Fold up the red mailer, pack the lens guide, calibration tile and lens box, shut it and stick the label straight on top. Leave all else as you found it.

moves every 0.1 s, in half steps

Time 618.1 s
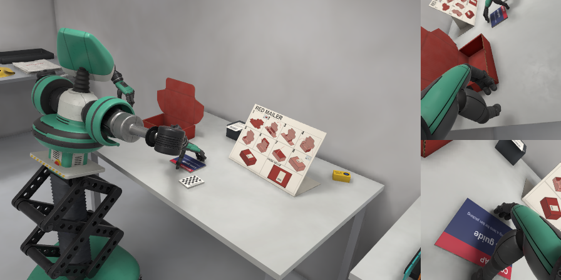C525 R486712642501600501572499570096t515477617i521616618m504616619r488617615l472614595e470637543 L392680738499600499413499549026t515474624i524433625m506433626r490460566l479461560e296644724

hold
R500496500500500500500t500501500i500498501r500499501l500499501
R498492499t500507504i500492504m500495504r500494504l500494505
Rt500512506i500488506m500489506r500488506l500489507
Ri500489505m500488505r500488505l501491506
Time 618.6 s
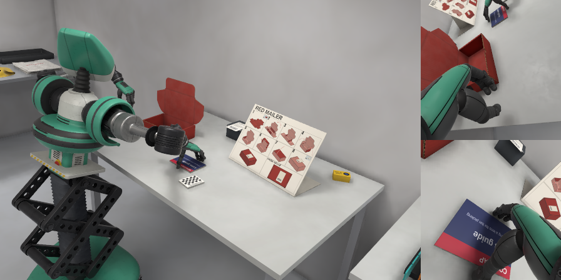C525 R485711642501600501572498570096t515483621i521609622m504612622r488611619l472607600e470636543 L392680738499600499413499549026t515474624i524433625m506433626r490460566l479461560e296644724

Rt500510504i500491504m500488503r500489502
Rt500502500i500502499m500499500r500497501
R498502499499500502500t500506502i500501500
Rt500510502i500498500
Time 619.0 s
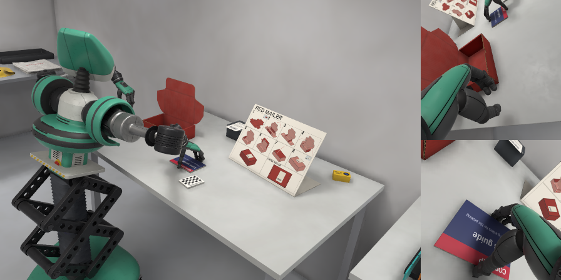C525 R485711642502600501571498570096t515487623i521606624m504606624r488605621l472603603e470636543 L392680738499600499413499549026t515474624i524433625m506433626r490460566l479461560e296644724

Ri500497501m500500501r500498501
Rt500509502i500496501m500498501l500499501
Rt500511503i500493503m500493502l500497502
Rt500511503i500492503l500496502
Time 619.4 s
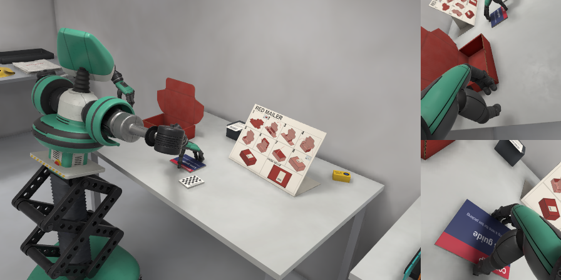C525 R485711642502600501571498570096t515489623i521606624m504607624r488605622l472601604e470636543 L392680738499600499413499549026t515474624i524433625m506433626r490460566l479461560e296644724

hold
Rt500512503m500495501r500498500
hold
hold
R501496496
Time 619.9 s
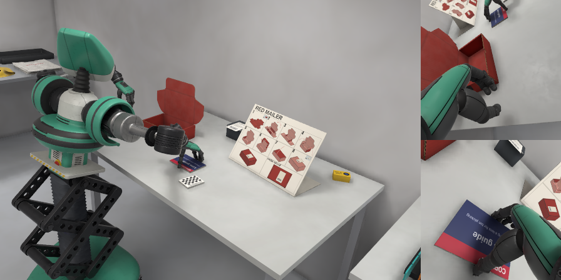C525 R485711642501600501571498570096t515489623i521605625m504605625r488605621l472599605e470636543 L392680738499600499413499549026t515474624i524433625m506433626r490460566l479461560e296644724

R501488488
R503482468
R505482442
R507492414m500497500r500499500l500501499
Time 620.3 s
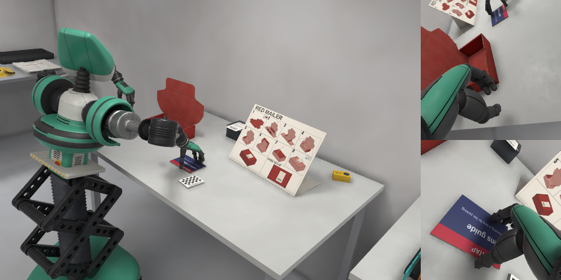C525 R486708633501600501572499570085t515500626i521598627m504601626r488603622l472599605e465627539 L392680738499600499413499549026t515474624i524433625m506433626r490460566l479461560e296644724

R509498423t500504501i500498501m500498500r500499500
R508500459r500499500
Rt500493498i500502499r500498500l500504498
Rt500495499i500505499l500501500
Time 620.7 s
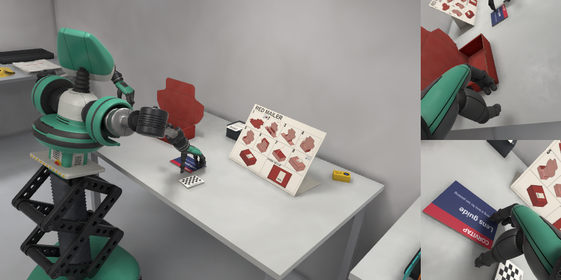C525 R487708625501600501572499570085t515499626i521598626m504600626r488601622l472601603e456617535 L392680738499600499413499549026t515474624i524433625m506433626r490460566l479461560e295644724

R500500500t500491498i500505499m500501500r500499500l500501500
Rt500498500i500501500m500500499r500499500l500501500
Rt500504501i500496501m500499500l500499501
R500490500t500510502i500494501m500497500e500490500 L498490499e503508500
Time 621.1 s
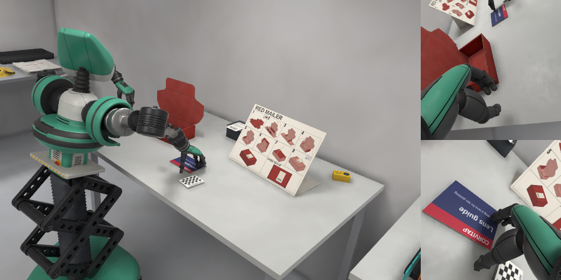C525 R487708625501600501572499570087t515497626i521598626m504599625r488600622l472601604e456617535 L392680738499600499413499549026t515474624i524433625m506433626r490460566l479461560e296644724

R500474500501500498500e500472500 L498472499e508516496
R500458500m500499500e501458498 L498456499501500498500e515514493
R498452499t500491498i500504499m500502500e504458498 L498454499e519510491
R498462499e508466499 L498464499e523510489
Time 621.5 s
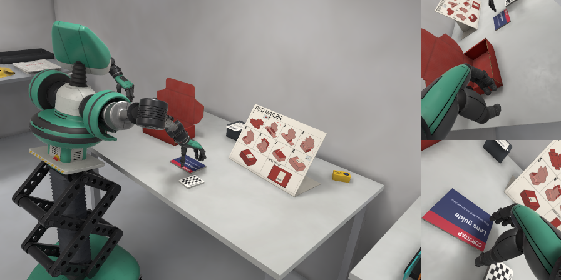C525 R487699625502600501572498570084t515499626i521598626m504599626r488600622l472600604e456610535 L392671737500600500413500549026t515474624i524433625m506433626r490460566l479461560e298647723

R500478500499500502500e510476500 L502480501499500502500e524520490
R502494501e508490503 L503498502e522528494
Le514522498
hold
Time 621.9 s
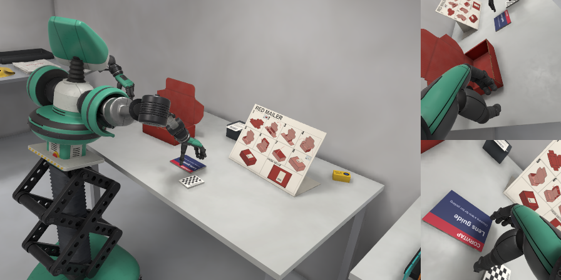C525 R487698625501600501572499570091t515494625i521599626m504600626r488600622l472600604e458607535 L392670738499600499413500549026t515474624i524433625m506433626r490460566l479461560e302651721

R500498500
hold
Rt500499500i501505499m500505500r499505499l499503498
Rl499502499
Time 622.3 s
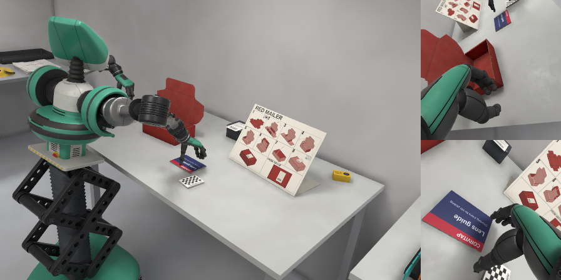C525 R487698625501600501572499570095t515493625i521603625m504602626r487603621l472602604e458607535 L392670738499600499413500549026t515474624i524433625m506433626r490460566l479461560e302651722

Ri501505498m500505499r499505499l499503498
Rm500505499r500505499l499504498
Rm500505499r500505499
Ri500502499m500505499r500505498l499504498
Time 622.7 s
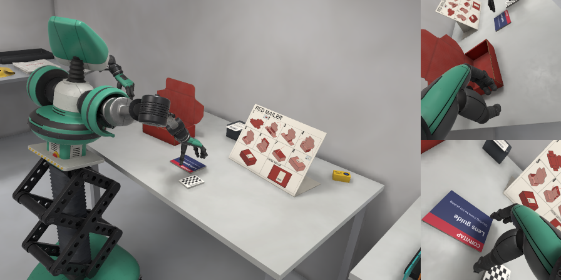C525 R487698625501600501572499570096t515493625i522602625m504608625r487609620l470606601e458607535 L392670738499600499413500549026t515474624i524433625m506433626r490460566l479461560e302651722

Ri500502499m500505499r499505498
Rm500505499r499505498
Ri500502500m500505499
Rm500505499r500502499
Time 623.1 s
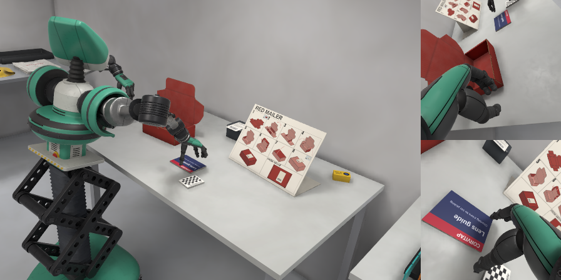C525 R487697625501600501572499570096t515493625i522602626m504615623r486615618l470607601e458607535 L392670738499600499413500549026t515474624i524433625m506433626r490460566l479461560e302651722

Rm500504499r500502500
Ri500504499m500503499
Ri500505499m500503500r500501500
R499500502t500493498m500490502r501492503l502499500
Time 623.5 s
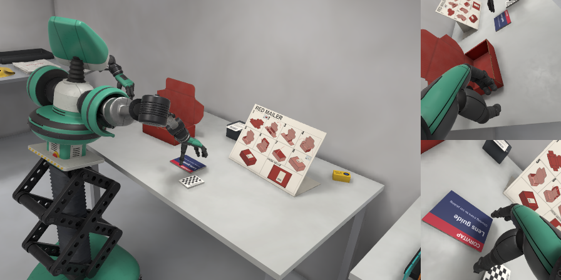C525 R487698625501600501572499570096t515492624i522606624m504619623r486616618l470607601e458607535 L392670738499600499413500549026t515474624i524433625m506433626r490460566l479461560e302651722

R496500509t500488495i499508496m500495499r501498500l502504497
R493502520499500502500t500484493i499512493m500502495r501504496l501508494
R492506531498502503500t499489494i500509495
R492508536498502503500t499494496i500507495l500505496
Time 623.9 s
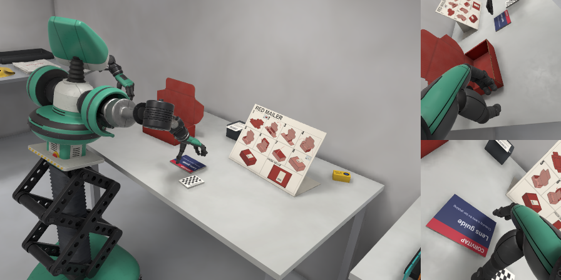C525 R486699630500600500572501569096t514477618i521612621m504618619r487618615l472613596e461611536 L392670738499600499413500549026t515474624i524433625m506433626r490460566l479461560e302651722

R489508539t499498498i500506495m500501499l500503498
R490508537499500502500t501499499
R490510535498502503500
R491512526i500501499
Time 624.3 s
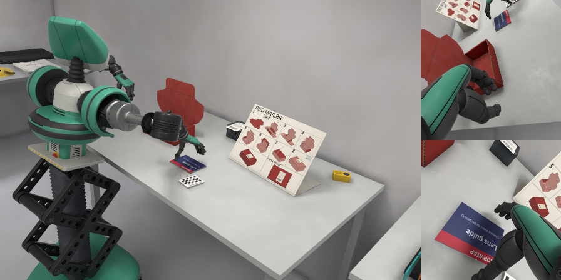C525 R484701638497600498573503569096t515476616i521618617m504618618r487619614l472614595e467622540 L392670738499600499413500549026t515474624i524433625m506433626r490460566l479461560e302651722

R495516514
R498520506
R499522502
R500520500
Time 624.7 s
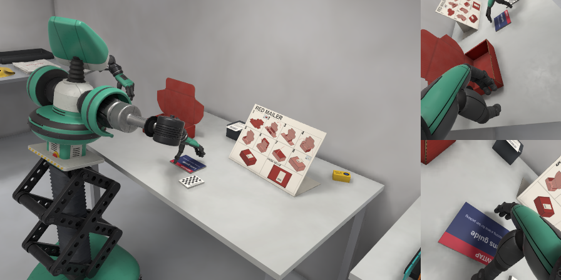C525 R484705639498600498573503569096t515476616i521618617m504618618r487619614l472614595e469627542 L392670738499600499413500549026t515474624i524433625m506433626r490460566l479461560e302651722

R500516500
R500510500
hold
hold
R500500500
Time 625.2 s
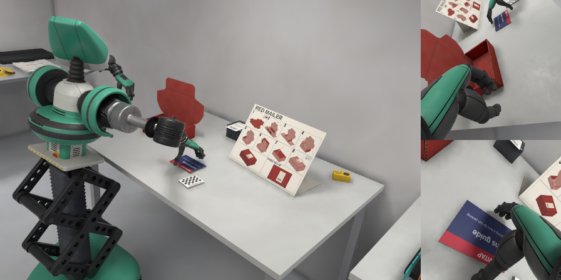C525 R484707639498600498573503569096t515476616i521618617m504618618r487619614l472614595e470628542 L392670738499600499413500549026t515474624i524433625m506433626r490460566l479461560e302651722

R498504499
R498510499
R498512499
R498512499
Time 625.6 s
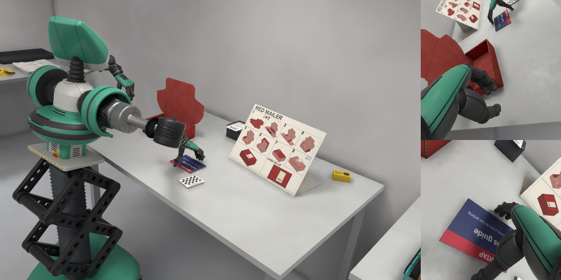C525 R483709639498600498573503569096t515476616i521618617m504618618r487619614l472614595e470629543 L392670738499600499413500549026t515474624i524433625m506433626r490460566l479461560e302651722

R498512499
R498512499
R500508500
R500504500
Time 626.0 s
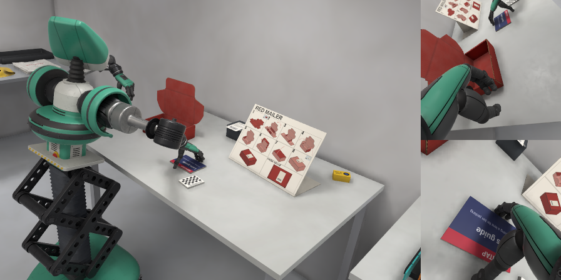C525 R483711639498600498573503569096t515476616i521618617m504618618r487619614l472614595e470630543 L392670738499600499413500549026t515474624i524433625m506433626r490460566l479461560e302651722

R500502500
R500502500
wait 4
R500500500
R500502500
hold
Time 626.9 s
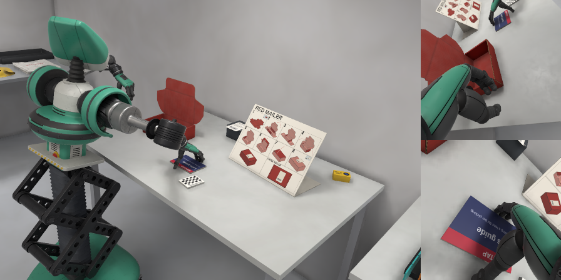C525 R483712639498600498573503569096t515476616i521618617m504618618r487619614l472614595e470631543 L392670738499600499413500549026t515474624i524433625m506433626r490460566l479461560e302651722

hold
R500500497
R498498496
hold
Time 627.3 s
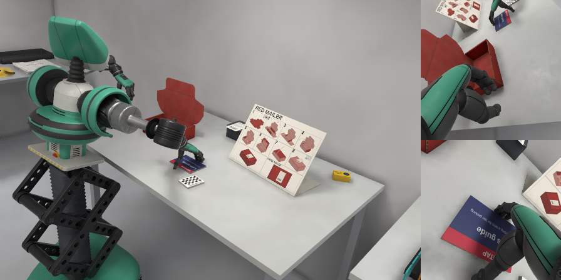C525 R483712638498600498573503569096t515476616i521618617m504619618r487619614l472614595e470630543 L392670738499600499413500549026t515474624i524433625m506433626r490460566l479461560e302651722

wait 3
Rt494503502
Rt495509504
Rt494509504
Rt494509503
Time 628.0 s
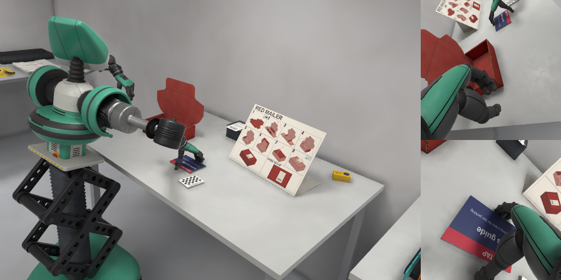C525 R483712638498600498573503569096t510483620i521618617m504618618r487619614l472614595e470630543 L392670738499600499413500549026t515474624i524433625m506433626r490460566l479461560e302651722

Rt495512504
Rt496512503
Rt498513503
Rt499514503
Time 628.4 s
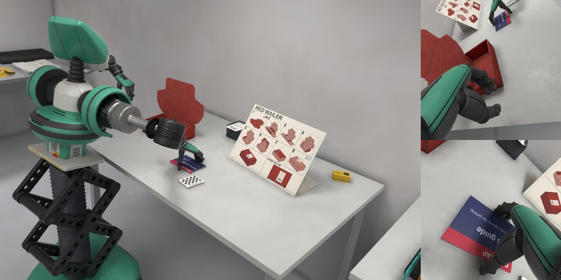C525 R483711638498600498573503569096t504495623i521618617m504618618r487619614l472614595e470630543 L392670738499600499413500549026t515474624i524433625m506433626r490460566l479461560e302651722

Rt498513502
hold
R500502500
Rt500507501
Rt500506501
hold
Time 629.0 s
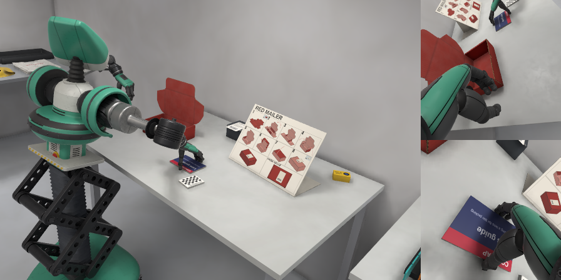C525 R483711638497600498573504568096t502501624i521618617m504619618r487619614l472614595e470630543 L392670738499600499413500549026t515474624i524433625m506433626r490460566l479461560e302651722

R502500501500500500500t501506501
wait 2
Rm500498500
hold
Rt499496499m500499500
Rt500497499
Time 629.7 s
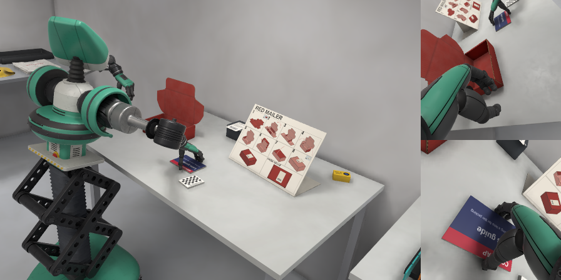C525 R483711638497600497573504568096t502500624i521618617m504619618r487619614l472614595e470631543 L392670738499600499413500549026t515474624i524433625m506433626r490460566l479461560e302651722

hold
hold
Rt500499500
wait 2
Rt500499499
hold
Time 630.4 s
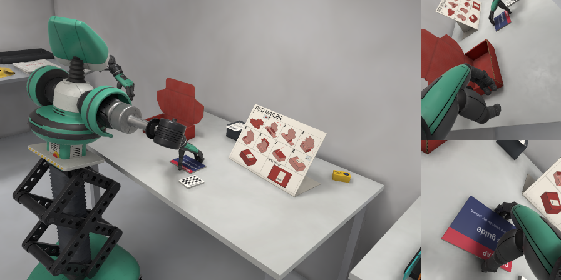C525 R483711639497600498573504568096t502498623i521618617m504619618r487619614l472614595e470630543 L392670738499600499413500549026t515474624i524433625m506433626r490460566l479461560e302651722

Rt500498499
hold
Rt500499500
hold
Rt500495499
Rt500497500
Rt502509502
Rt502509503
